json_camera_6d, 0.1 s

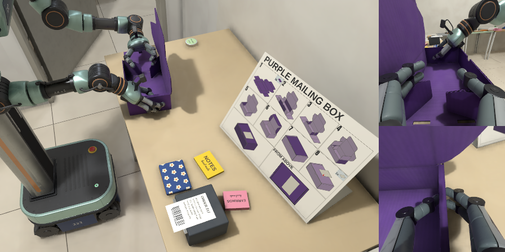R -113 -84 1108, 74 30 60, 21 74 -64, 3, tips 0 -9 143, 12 12 148, -12 12 144. L -187 -250 1192, 22 81 -55, -97 23 -5, 60, tips 0 37 145, 12 -39 146, -12 -42 147. Base. Camera 1623, -1 -65 -76
{"right": {"position": [-0.113, -0.084, 1.108], "rotation": [0.633, -0.603, -0.485, 0.213, 0.738, -0.640], "gripper": 0.003, "thumb": [0.000, -0.009, 0.143], "index": [0.012, 0.012, 0.148], "middle": [-0.012, 0.012, 0.144]}, "left": {"position": [-0.187, -0.250, 1.192], "rotation": [-0.089, -0.545, -0.833, -0.972, 0.232, -0.048], "gripper": 0.060, "thumb": [0.000, 0.037, 0.145], "index": [0.012, -0.039, 0.146], "middle": [-0.012, -0.042, 0.147]}, "base": [0.000, 0.000, 0.000]}

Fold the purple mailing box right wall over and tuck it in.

{"right": {"position": [-0.114, -0.069, 1.127], "rotation": [0.647, -0.599, -0.472, 0.217, 0.738, -0.638], "gripper": 0.000, "thumb": [0.000, 0.007, 0.135], "index": [0.012, -0.012, 0.138], "middle": [-0.012, 0.004, 0.141]}, "left": {"position": [-0.193, -0.241, 1.203], "rotation": [-0.082, -0.558, -0.826, -0.973, 0.226, -0.056], "gripper": 0.062, "thumb": [0.000, 0.039, 0.145], "index": [0.012, -0.039, 0.146], "middle": [-0.012, -0.039, 0.147]}, "base": [0.000, 0.000, 0.000]}
